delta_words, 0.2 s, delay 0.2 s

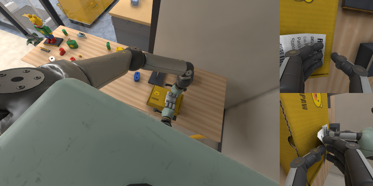R 214 731 265, 34 38 86, 14 -93 35, 0, tips 0 -10 145, 23 1 144, 0 7 147, -23 4 145. L 261 749 360, 7 98 18, 36 -20 91, 16, tips 0 19 145, 23 -15 146, 0 -15 146, -23 -14 146. Base. Camera 848, 0 90 43, 100 0 0

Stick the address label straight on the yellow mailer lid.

R up 5 tipaway 0 open 21t500487499i500516502m500512500r500514502 L left 1 down 7 away 1 tipaway 0 open 7t500501500i500493503m500493503r500492503 B500500500
